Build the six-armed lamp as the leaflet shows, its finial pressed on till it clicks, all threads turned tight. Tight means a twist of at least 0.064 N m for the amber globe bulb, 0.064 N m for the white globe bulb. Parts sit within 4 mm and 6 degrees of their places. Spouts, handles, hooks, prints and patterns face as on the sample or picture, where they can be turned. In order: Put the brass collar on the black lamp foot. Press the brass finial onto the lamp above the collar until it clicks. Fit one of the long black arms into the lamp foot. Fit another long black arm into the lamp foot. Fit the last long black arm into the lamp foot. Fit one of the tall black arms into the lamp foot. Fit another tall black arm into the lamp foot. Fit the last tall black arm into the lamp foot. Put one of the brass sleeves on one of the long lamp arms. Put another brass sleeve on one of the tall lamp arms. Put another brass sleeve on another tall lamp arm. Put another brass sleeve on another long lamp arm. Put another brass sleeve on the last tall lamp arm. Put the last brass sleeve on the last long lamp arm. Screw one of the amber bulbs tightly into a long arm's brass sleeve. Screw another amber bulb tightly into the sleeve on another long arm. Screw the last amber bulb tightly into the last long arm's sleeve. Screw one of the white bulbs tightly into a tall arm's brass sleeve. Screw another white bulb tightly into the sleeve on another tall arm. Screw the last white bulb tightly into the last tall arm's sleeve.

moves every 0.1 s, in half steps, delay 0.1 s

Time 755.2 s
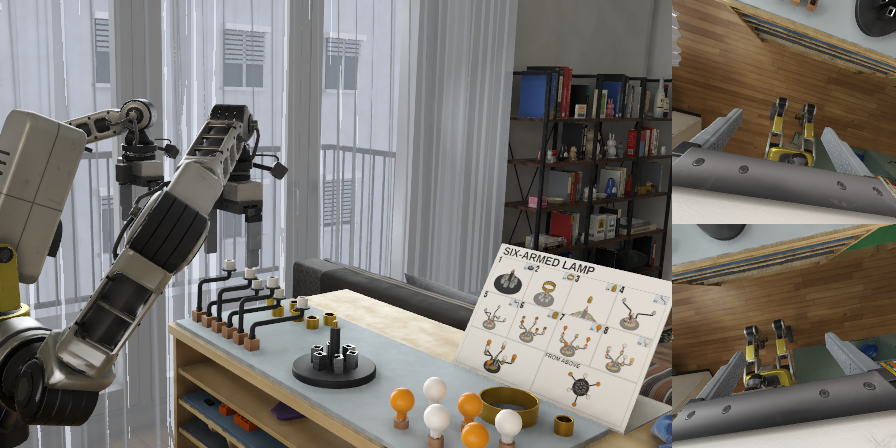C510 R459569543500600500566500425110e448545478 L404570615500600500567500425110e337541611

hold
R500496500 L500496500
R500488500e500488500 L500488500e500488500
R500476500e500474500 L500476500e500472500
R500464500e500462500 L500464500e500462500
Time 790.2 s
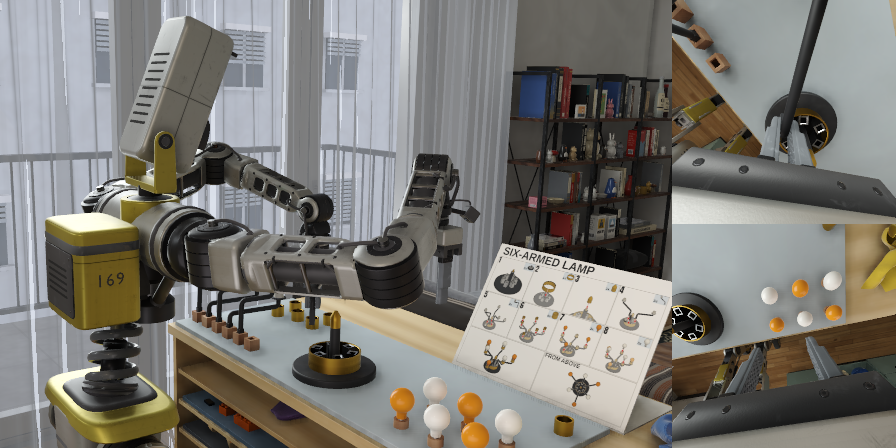C510 R542588557500600500563500422060e520560494 L496617636499600500600501500011e437544670

L533492485500476498500
L515496494
hold
L500498500500500500500
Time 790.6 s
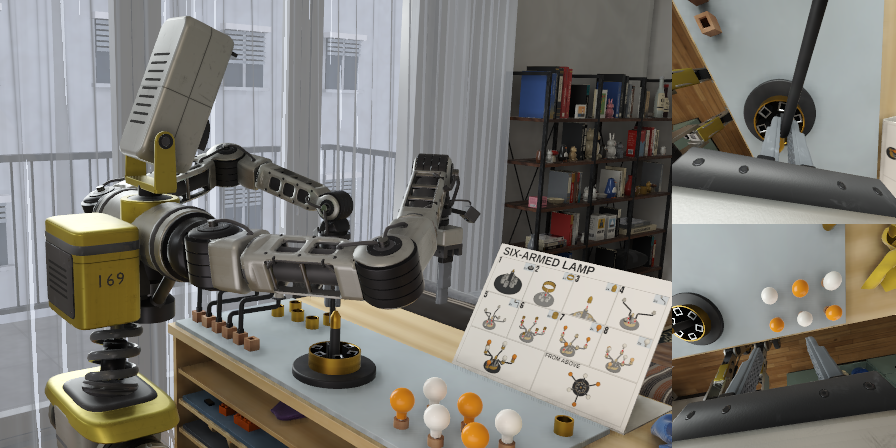C510 R542588557500600500563500422060e520560494 L503615633500600500599500516011e441544666

hold
L498502502
L498516502502500500500
L498530500502500502500e507508495
L500540500e511514494
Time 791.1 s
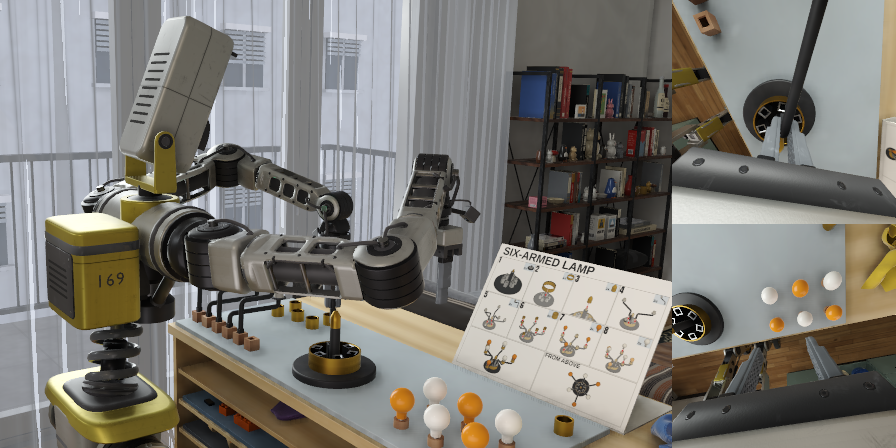C510 R542588557500600500563500422060e520560494 L502617633500600500599500517011e441545667

L500544500
L498536500
L498526500502500500500
L500524500
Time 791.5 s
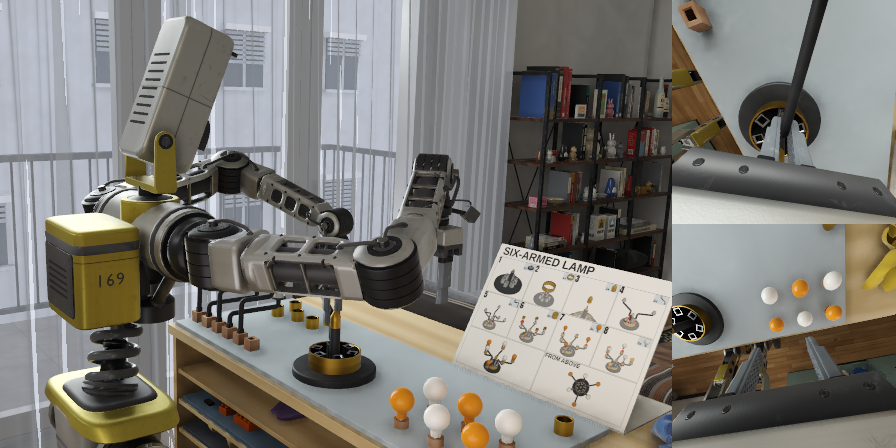C510 R542588557500600500563500422060e520560494 L502626633499600501599501516011e443549666

L502528500
L500534502
L498540502
L498540502
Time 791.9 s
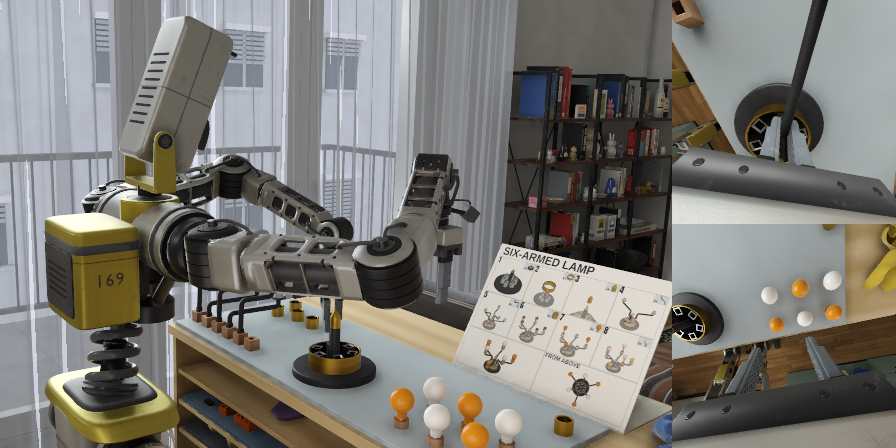C510 R542588557500600500563500422060e520560494 L502631633499600501599500516011e444552666

L498534502
L498522502
hold
hold
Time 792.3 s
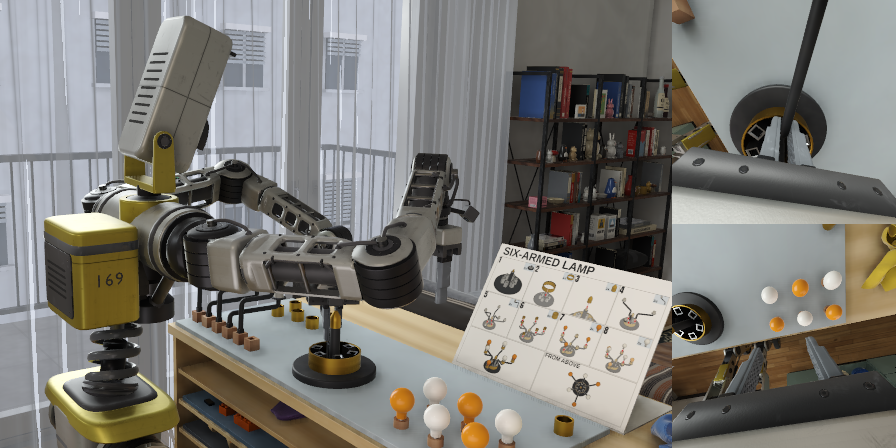C510 R542588557501600500563500422060e520560494 L502634633500600501599500516011e444554666

L498510500
L498502500
L498500500
L498500500500500502511
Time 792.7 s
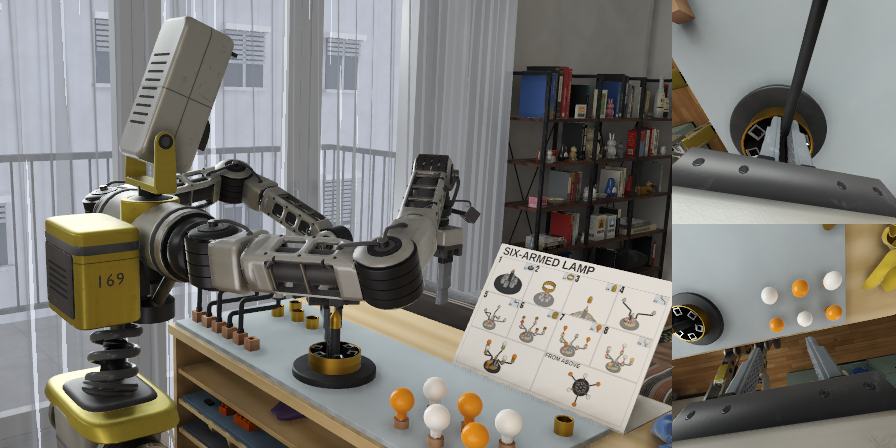C510 R542588557500600500563500422060e520560494 L502634633500600501599500516011e444553666

hold
hold
hold
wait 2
L500482502
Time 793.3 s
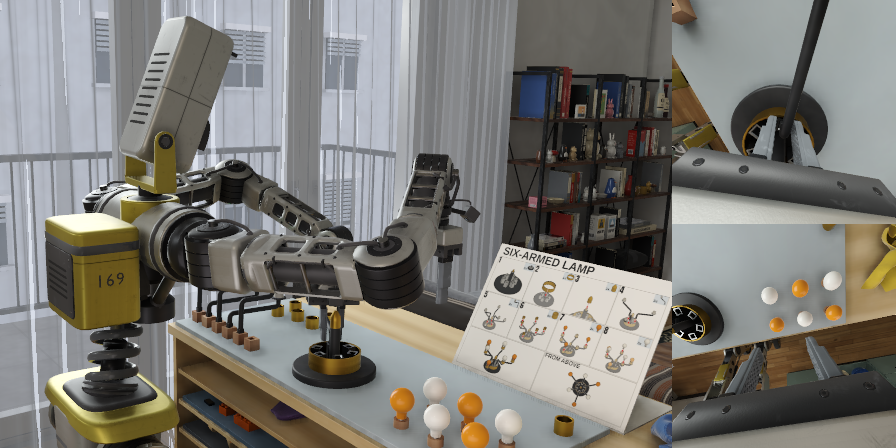C510 R542588557500600500563500422060e520560494 L502634633499600501599501516022e444554666

L500462502
L495444503500496500500
L489434508500488500500
L468450521500468500500e466458521
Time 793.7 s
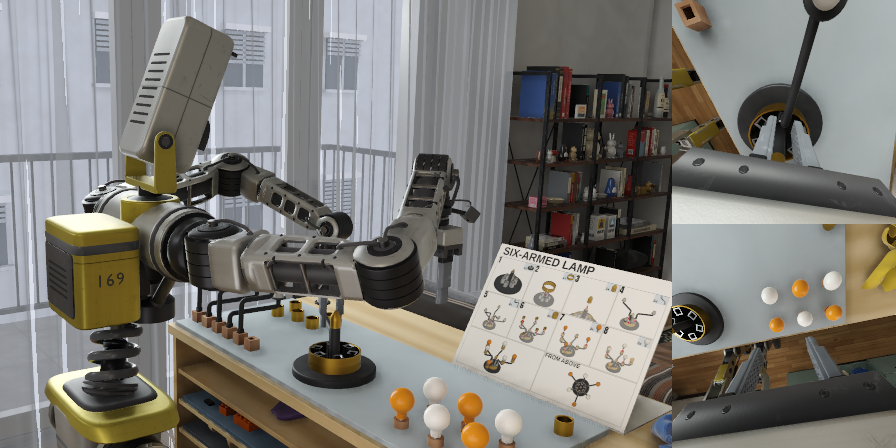C510 R542588557500600500563500422060e520560494 L501623634499600501598501521022e441547667

L448472534500448500500e452462533
L432482546502434500500e439464539
L425484551502426502506e431466540
L426486549500424502500
